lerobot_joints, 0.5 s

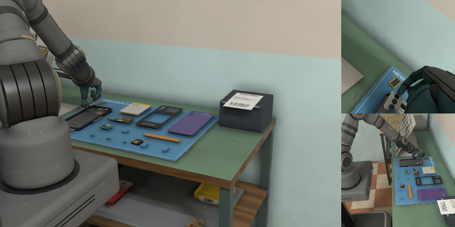R joints -59 39 -34 111 -27 -6 69, 514 232 848, 9 17 -98, 100 1 9, 17, tips 14 19 91, 14 58 92, 5 37 54. Torso joints 535. Base. Camera -429 -538 1278, 82 44 -36, 46 -89 -3
{"j1.pos": -58.9, "j2.pos": 39.4, "j3.pos": -34.2, "j4.pos": 111.0, "j5.pos": -26.6, "j6.pos": -6.2, "j7.pos": 69.0, "grip.pos": 21, "thumb_x.pos": 14.1, "thumb_y.pos": 18.6, "thumb_z.pos": 91.0, "index_x.pos": 14.5, "index_y.pos": 58.2, "index_z.pos": 92.4, "middle_x.pos": 5.3, "middle_y.pos": 37.4, "middle_z.pos": 53.9, "t1.pos": 535.3, "forward.pos": 0.0, "left.pos": 0.0, "turn_left.pos": 0.0}

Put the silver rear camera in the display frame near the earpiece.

{"j1.pos": -54.9, "j2.pos": 40.7, "j3.pos": -31.9, "j4.pos": 112.1, "j5.pos": -30.3, "j6.pos": -13.6, "j7.pos": 74.2, "grip.pos": 2, "thumb_x.pos": 14.0, "thumb_y.pos": 21.5, "thumb_z.pos": 89.7, "index_x.pos": 15.1, "index_y.pos": 53.1, "index_z.pos": 90.8, "middle_x.pos": 5.3, "middle_y.pos": 37.4, "middle_z.pos": 53.8, "t1.pos": 535.6, "forward.pos": 0.0, "left.pos": -0.1, "turn_left.pos": 0.0}
